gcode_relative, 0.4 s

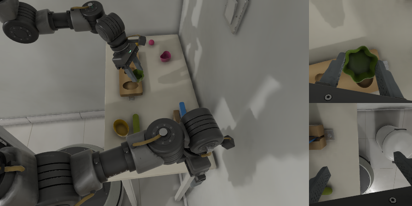R 499 -250 101, 0 0 -100, 0 -100 0, 110. L 462 151 80, 32 -26 -91, -61 -79 1, 51. Base. Camera 336 -405 691, 20 54 -82, 95 -32 2

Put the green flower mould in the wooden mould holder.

T2 G91 G1 X-11.8 Y71.9 Z-16.1 A0.1 B-0.4 C-3.0 S41.1
